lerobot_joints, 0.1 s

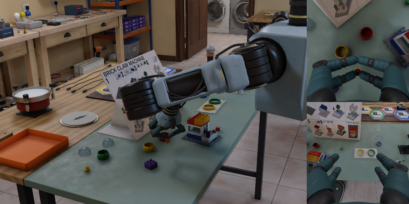R joints 69 111 -71 134 -91 41 -81, 441 -358 262, 66 21 -72, 31 -95 0, 84, tips 19 -51 131, 19 50 131, -19 50 131, -19 -50 131. L joints 71 50 -97 118 -133 58 -40, 463 109 68, 39 -22 -89, -49 -87 0, 0, tips 19 6 109, 19 -7 108, -19 -11 109, -19 11 108. Torso joints 704. Base. Camera -382 1065 669, 64 -68 -35, -74 -67 -4
{"right_j1.pos": 69.0, "right_j2.pos": 111.1, "right_j3.pos": -70.6, "right_j4.pos": 133.9, "right_j5.pos": -91.3, "right_j6.pos": 40.8, "right_j7.pos": -80.9, "right_grip.pos": 76, "right_thumb_x.pos": 18.5, "right_thumb_y.pos": -50.6, "right_thumb_z.pos": 131.2, "right_index_x.pos": 18.6, "right_index_y.pos": 50.1, "right_index_z.pos": 131.4, "right_middle_x.pos": -18.6, "right_middle_y.pos": 50.3, "right_middle_z.pos": 131.0, "right_ring_x.pos": -18.6, "right_ring_y.pos": -50.5, "right_ring_z.pos": 130.9, "left_j1.pos": 70.7, "left_j2.pos": 50.2, "left_j3.pos": -97.0, "left_j4.pos": 118.2, "left_j5.pos": -132.6, "left_j6.pos": 58.0, "left_j7.pos": -40.2, "left_grip.pos": 0, "left_thumb_x.pos": 18.6, "left_thumb_y.pos": 5.7, "left_thumb_z.pos": 108.6, "left_index_x.pos": 18.6, "left_index_y.pos": -7.4, "left_index_z.pos": 108.1, "left_middle_x.pos": -18.6, "left_middle_y.pos": -11.0, "left_middle_z.pos": 108.9, "left_ring_x.pos": -18.6, "left_ring_y.pos": 10.8, "left_ring_z.pos": 108.3, "t1.pos": 703.5, "forward.pos": 0.0, "left.pos": 0.0, "turn_left.pos": 0.0}

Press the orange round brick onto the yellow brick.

{"right_j1.pos": 69.0, "right_j2.pos": 111.1, "right_j3.pos": -70.7, "right_j4.pos": 133.9, "right_j5.pos": -91.3, "right_j6.pos": 40.7, "right_j7.pos": -80.9, "right_grip.pos": 75, "right_thumb_x.pos": 18.5, "right_thumb_y.pos": -50.2, "right_thumb_z.pos": 130.8, "right_index_x.pos": 18.6, "right_index_y.pos": 51.0, "right_index_z.pos": 131.2, "right_middle_x.pos": -18.6, "right_middle_y.pos": 50.0, "right_middle_z.pos": 131.1, "right_ring_x.pos": -18.6, "right_ring_y.pos": -49.9, "right_ring_z.pos": 131.4, "left_j1.pos": 73.2, "left_j2.pos": 40.5, "left_j3.pos": -95.2, "left_j4.pos": 118.8, "left_j5.pos": -132.2, "left_j6.pos": 66.9, "left_j7.pos": -31.1, "left_grip.pos": 0, "left_thumb_x.pos": 18.6, "left_thumb_y.pos": 4.8, "left_thumb_z.pos": 107.3, "left_index_x.pos": 18.6, "left_index_y.pos": -5.8, "left_index_z.pos": 106.9, "left_middle_x.pos": -18.6, "left_middle_y.pos": -9.1, "left_middle_z.pos": 107.9, "left_ring_x.pos": -18.6, "left_ring_y.pos": 8.5, "left_ring_z.pos": 106.9, "t1.pos": 704.1, "forward.pos": 0.0, "left.pos": 0.0, "turn_left.pos": 0.0}
